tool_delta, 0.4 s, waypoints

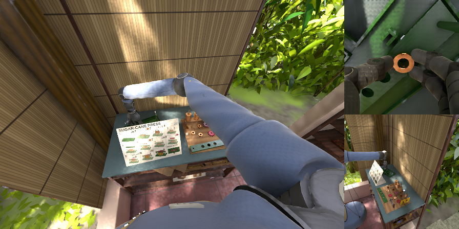R -313 817 643, 1 100 1, -93 1 36, 24, tips 0 -23 176, 15 23 177, -15 23 177. Base. Head -13 46. Camera 872, 0 72 69, 100 0 0

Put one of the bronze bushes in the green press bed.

R500500507500500500485t500511496i500492497m500492497 B500500500 E501500
